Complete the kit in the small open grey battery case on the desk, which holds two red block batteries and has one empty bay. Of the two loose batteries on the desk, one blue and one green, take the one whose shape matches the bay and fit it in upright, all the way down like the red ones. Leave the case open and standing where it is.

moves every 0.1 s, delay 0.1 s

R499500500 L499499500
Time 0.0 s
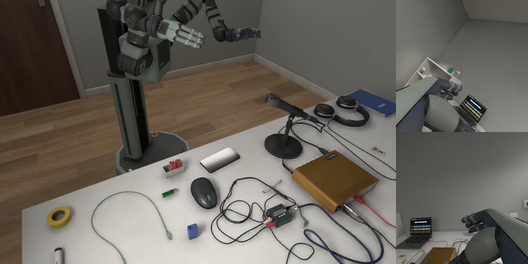C537 R498559445589543513527472408081t513490603i518589604m503590605r489590602e450537521 L556590559514491401404523484081t513510603i518411604m503411605r489410602e507563648

Rm500499500
Ri498500500m500484499r500491501
Ri496500500m500463488r500464495
Ri496500500m501453468r502447472
Ri497500500m502465463r502458456
Rm501485474r502482464
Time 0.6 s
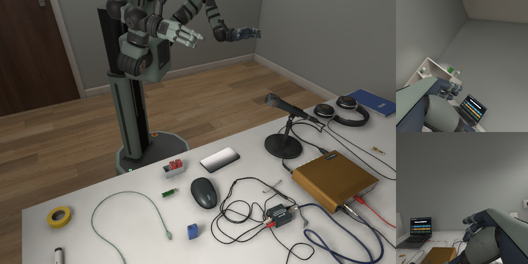C537 R498559445589543513527472408062t513490603i514589604m504540577r491536576e450537521 L556590558514491401404523484081t513510603i518411604m503411605r489410602e506563648

Rr501497483
Rm500499495r500499494
Rm500500496r500500495
R498505494501502502500t500503501i500497501e499500498
R497514485503504507500t500507501i500494501e503500493
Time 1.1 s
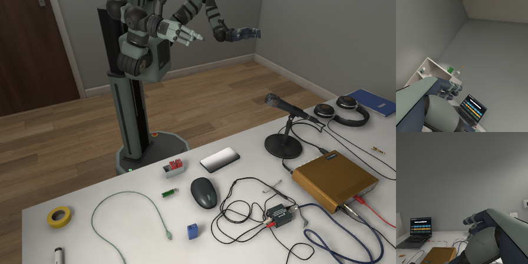C537 R497560444589544513527473407060t513490603i513588604m505536563r491534556e450537521 L556590559514491401404523484081t513510603i518411604m503411605r489410602e506563648

R495524475504507510500t500510501i500491501
R495532466504509513500t500511500i500490500
R495535463504511513500t500511500i500490500
R493536462504512512500t500504500i500495500
R493535462504512511500t500504500i500496500
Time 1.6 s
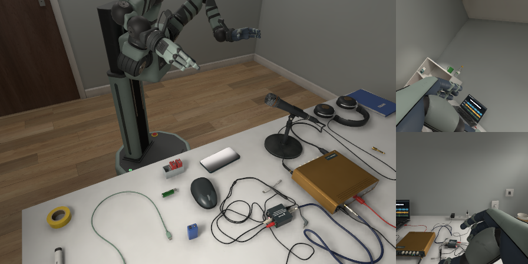C537 R495577426578562502515485402038t513505605i513574605m505537563r491534555e458539511 L556590558514491401404523484081t513510603i518411604m503411605r489410602e507563648

R493534462503512510500t500510500i500491500m500500499
R493535462502512508500t500501500i500498500m501500500e524518476
R493535463501513507500t500504500i500495500e522518477
R492535462501514506500t500497500i500503500e518518478
R492534463501514504500
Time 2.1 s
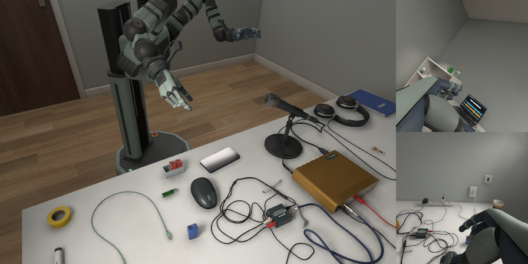C537 R492597405567573488493490401030t513510605i513568605m506537563r491534555e469548498 L556590558514491401404523484081t513510603i518411604m503411605r489410602e506563648

R492535464500515503500
R493535464500516501500
R494535464499517500500
R493535464499518499500
R494533467499518498500
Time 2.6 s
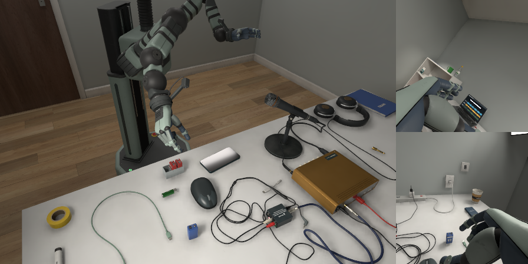C537 R488616384560574470464491407034t513507605i513571605m506537563r491534555e478561486 L556590558514491401404523484081t513510603i518411604m503411605r489410602e506563648

R495531471499519497500
R496529475498519496500e515532487
R497528477497518495500e513532487
R499525479497518494500e509529488 L499500501
R499523482498518494500e506526489
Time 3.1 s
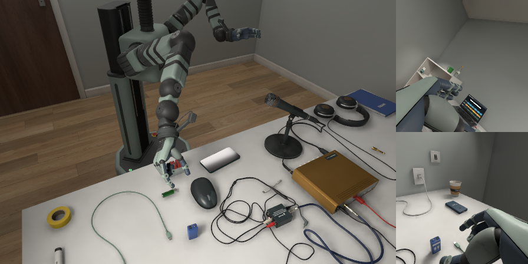C537 R487632368552568448435493425034t513507605i513571605m506537563r491534555e484577478 L556590558514491401404523484081t513510603i518411604m503411605r489410602e506563648

R499522485497518494500e506527491
R500520487497517494500
R502518489497516494500
R502516491496515495500
R502512494496512496500
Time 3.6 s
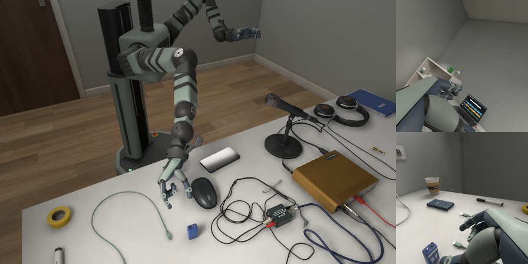C537 R488643361540560431414498449034t513507605i513571605m506537563r491534555e486590473 L556590558514491401404523484081t513510603i518411604m503411605r489410602e506563648

R501508497498509497500
R501504499499506498500
R500501500499502499500
hold
hold
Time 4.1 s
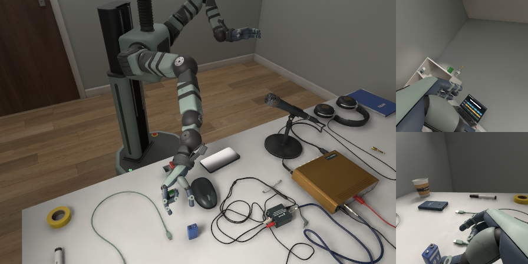C537 R488646359535557426410500457034t513507605i513571605m506537563r491534555e486594471 L556590558514491401404523484081t513510603i518411604m503411605r489410602e506563648

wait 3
R499498501
hold
hold
R501500500i500499500
R509505493t500504500i500496500
R517512485501501500500t500511499i500490499m499500499
R517515481t500501500i500499500m499500500
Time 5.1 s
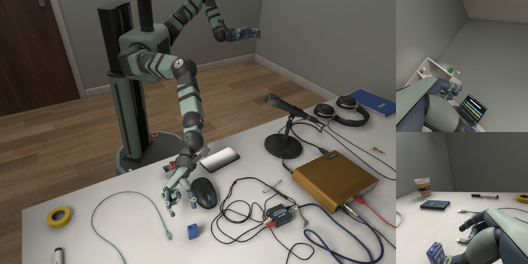C537 R492648356535557426410500457027t513511605i513566605m505537562r491534555e484599468 L556590559514491401404523484081t513510603i518411604m503411605r489410602e506563648

R512515482t500501500i500499500
R507511486t500498500i500503500
R504507491i500501500
R502502497
hold
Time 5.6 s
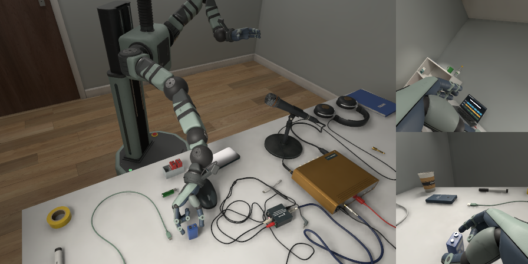C537 R496654349535558426409501458027t513512604i513567605m505537562r491534555e477610460 L556590558514491401404523484081t513510603i518411604m503411605r489410602e506563648

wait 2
R499499501
hold
Rt500504500i500497500
Rt500505500i500495500
Rt500505500
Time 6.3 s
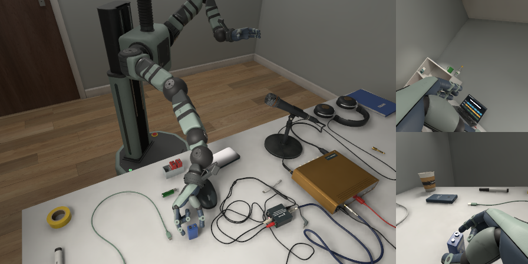C537 R496654349535558426409501458025t513513604i513566605m505537562r491534555e477610460 L556590558514491401404523484081t513510603i518411604m503411605r489410602e506563648

Rt500504500i500496500
Rt500504500i500496500
Rt500504500i500496500
Rt500504500i500496500
Rt500504500i500496500
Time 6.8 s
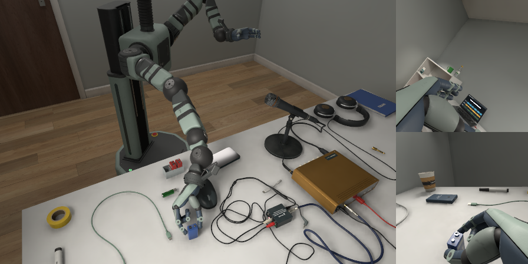C537 R496654349535558426409501458016t513520604i513560605m505536562r491534555e477610460 L556590558514491401404523484081t513510603i518411604m503411605r489410602e506563648

Rt500504500i500496500
Rt500501500i500499500
Rt500504499i500495499m500500499
Rt500509498i501491498m501500497r500500498
Rt500511497i501489497
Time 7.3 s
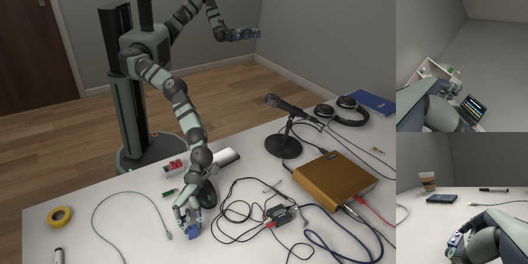C537 R496654349535558426409501458012t513522604i513557605m505536561r491534555e477610460 L556590558514491401404523484081t513510603i518411604m503411605r489410602e506563648

Rm500500497r500500497
R498494504499499500500t501511497i501489497m500500497
R496487508498495498500r500500498
R493483513498490496500m500500497r500500498
R490484518498485497500e515468520
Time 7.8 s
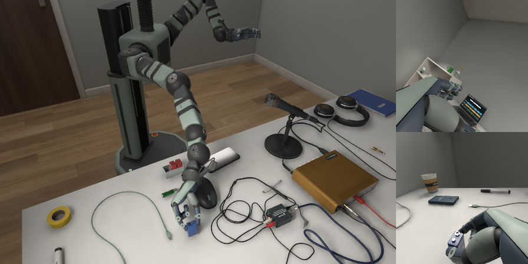C537 R495650352542555428413502451012t513523604i513557605m506537557r491534551e481601464 L556590558514491401404523484081t513510603i518411604m503411605r489410602e506563648

R488486520497482498500m500500497r500500498
R488489520497482498500
R488492521498481498500m500501498r500501498
R488492521498481498500
R489492521498481498500
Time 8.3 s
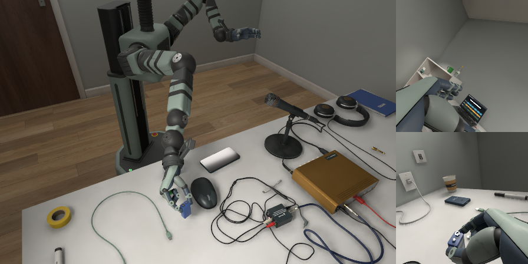C537 R490645363566550444435501424012t513523604i513557605m505537553r491535548e484589471 L556590558514491401404523484081t513510603i518411604m503411605r489410602e507563648

R489493521497481499500e497495498
R489493521497481499500r500501499e497501496
R489494521497480499500e496507493
R489494521497480499500e495514489
R489494521497480499500e494525484
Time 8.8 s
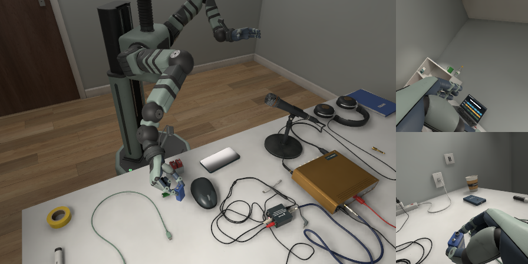C537 R485642375583547469466497406012t513523604i512557605m505538553r491536547e482590468 L556590558514491401404523484081t513510603i518411604m503411605r489410602e506563648

R490495520497481499500
R491496519497482500500
R489496515497485501500e474512473
R485497507498492501500e459465471
R492499507499493499500e448439477
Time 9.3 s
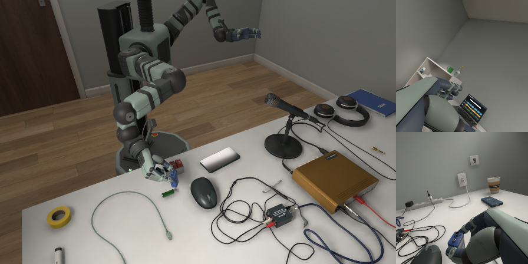C537 R478640383588547488491492401012t513523604i512557605m505538553r491536547e471594456 L556590558514491401404523484081t513510603i518411604m503411605r489410602e506563648

R504500511500491499500e453452485
R505499511500492500500e471478492
R501499508499494501500e484494494
R498499506499495500500e487499494
R496498506499495500500e486498494
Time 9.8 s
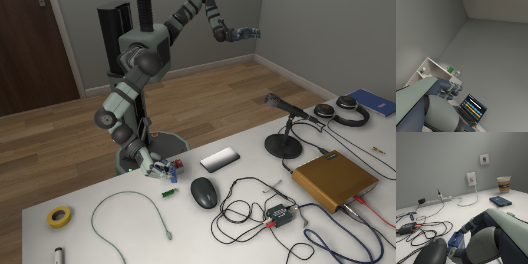C537 R479640387589546499503491401012t513523604i512557605m505538553r491536547e455581451 L556590558514491401404523484081t513510603i518411604m503411605r489410602e506563648

R495497508499493500500e479494494
R493497514498488500500e459489491
R491497520497483500500e446489491
R490497522496481500500e448495493
R491498522495480500500e454501495
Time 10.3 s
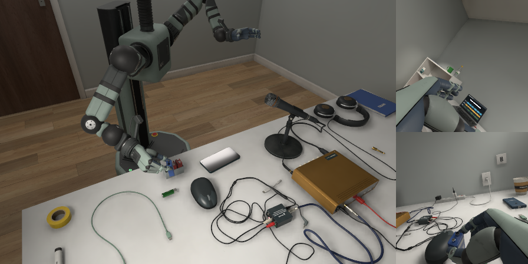C537 R475639396587546518527486405012t513523604i512557605m505538553r491536547e434577446 L556590558514491401404523484081t513510603i518411604m503411605r489410602e506563648

R492499521495481500500e462504497
R492500519496484500500e470505499
R493500517497488500500e478504500
R494499514498492500500e486501501
R496499508
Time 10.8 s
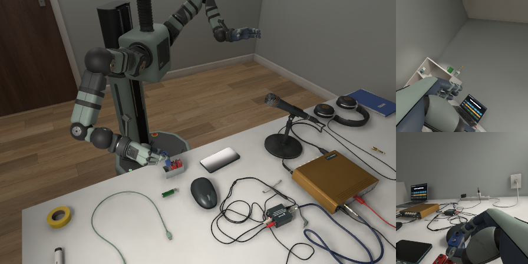C537 R471640405580548536551480416012t513523604i512557605m505538553r491536547e419578446 L556590558514491401404523484081t513510603i518411604m503411605r489410602e507563648

hold
hold
hold
R499506499500498500500
R498513498500497500500
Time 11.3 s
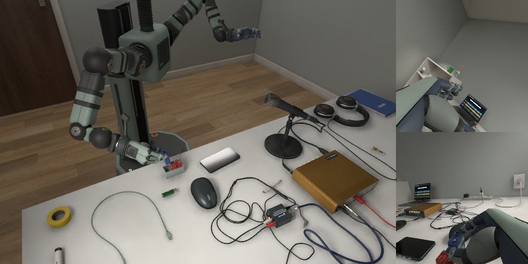C537 R471641406579548538552480417012t513523604i512557605m505538553r491536547e418580445 L556590558514491401404523484081t513510603i518411604m503411605r489410602e507563648

R499513498
R500509500
R500506502
R500504502
hold
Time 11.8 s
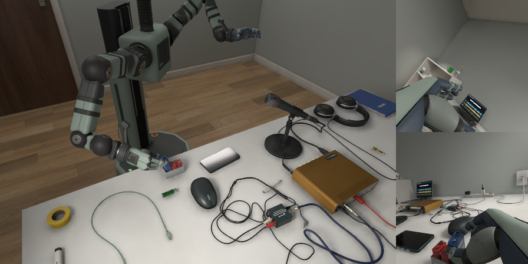C537 R471646405578548539553480418012t513523604i512557605m505538553r491536547e417584444 L556590558514491401404523484081t513510603i518411604m503411605r489410602e507563648

R499500501
hold
hold
R498500502
R497501502
R498502501501500502500
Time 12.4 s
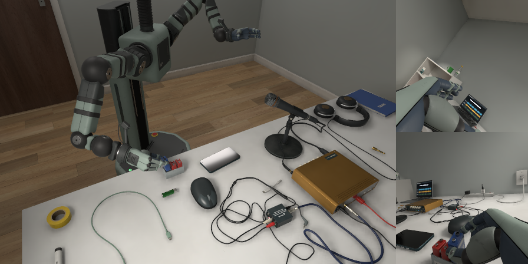C537 R470647405578548539553480418012t513523604i512557605m505538553r491536547e416585444 L556590558514491401404523484081t513510603i518411604m503411605r489410602e507563648

R501503500503500505500
R504505499505500508500
R504506499505500509500
R503507499505500509500
R502508500504500507500
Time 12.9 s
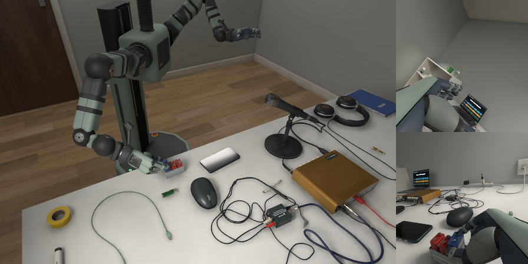C537 R472651404571555543555494417012t513523604i512557605m505538553r491536547e420582444 L556590558514491401404523484081t513510603i518411604m503411605r489410602e507563648

R502507500503500505500
R501506500501500503500
R500505500
R499503501
hold
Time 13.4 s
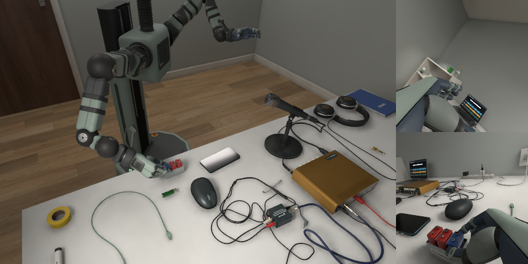C537 R472654404568558545555499417012t513523604i513557605m505538553r491536547e421582444 L556590558514491401404523484081t513510603i518411604m503411605r489410602e507563648

hold
Rt499511497i502489497
hold
Rt499508498i501491498
Rt500503499i500497499
Rt500499500i499500500
Ri500501500
Rt500499500i500501500
Ri500501500
Rt500497500i500503500
Rt499492500i500507500m500499503r500499502
Rt499492500i500508500m500500505r500499504
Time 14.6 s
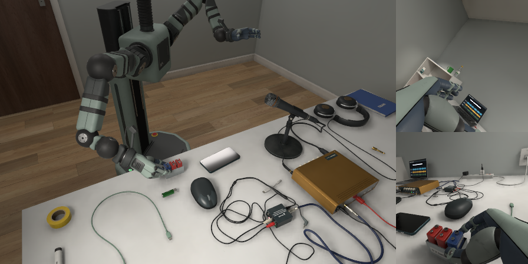C537 R472655404568558545555499417017t514519604i513560605m505538553r491536547e421583444 L556590558514491401404523484081t513510603i518411604m503411605r489410602e507563648

Rt499495500i500504500m500500505r500499504
R499496501t499499500m500500505r500499505
R496486499i500499500m500499504r500499504
R492474496
R482466490500500500500m500500502r500500502
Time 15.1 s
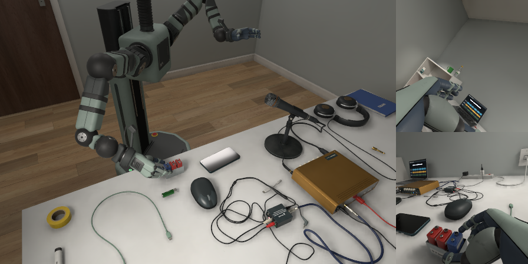C537 R471651403568558545555499417025t513513604i513566605m505536561r492534554e421580445 L556590558514491401404523484081t513510603i518411604m503411605r489410602e507563648

R475464485
R474471484
R478481487
R487490493
hold
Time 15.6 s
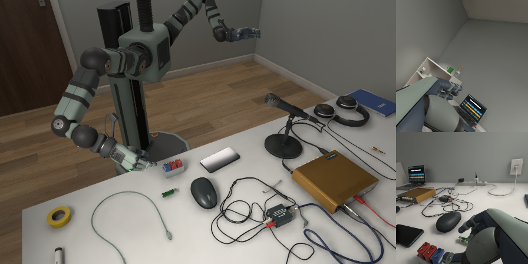C537 R460637396568558545555499417025t513514604i513565605m505537562r492534555e415579446 L556590558514491401404523484081t513510603i518411604m503411605r489410602e507563648

hold
hold
hold
hold
hold
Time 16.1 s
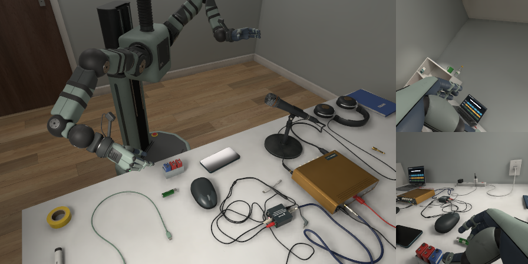C537 R460636396568558545555499417025t513514604i513565605m505537562r492534555e415579446 L556590558514491401404523484081t513510603i518411604m503411605r489410602e507563648

hold
hold
hold
hold
hold
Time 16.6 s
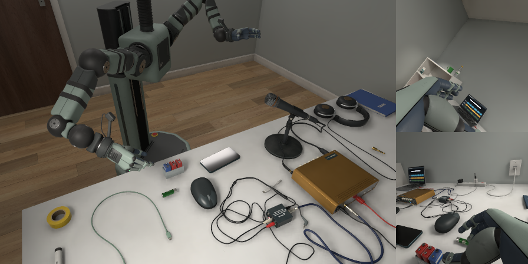C537 R460636396569558545555499417025t513514604i513565605m505537562r492534555e415579446 L556590558514491401404523484081t513510603i518411604m503411605r489410602e507563648

done
